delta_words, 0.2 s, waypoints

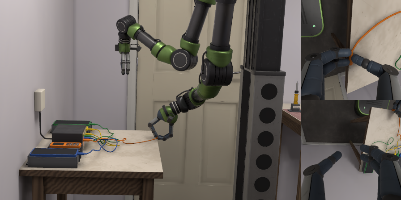R -121 265 2295, 3 99 -17, 20 -17 -96, 40, tips 0 -29 145, 12 28 147, -12 28 147. L 45 524 1996, -39 92 -2, -92 -39 0, 1, tips 0 10 129, 12 -8 131, -12 -9 131. Base. Camera 1347, 1 17 98, 100 -3 0

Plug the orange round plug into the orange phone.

R right 0 open 1t500500500i500500500m500500500 L down 2 close 1t500497499i500502499m500503499
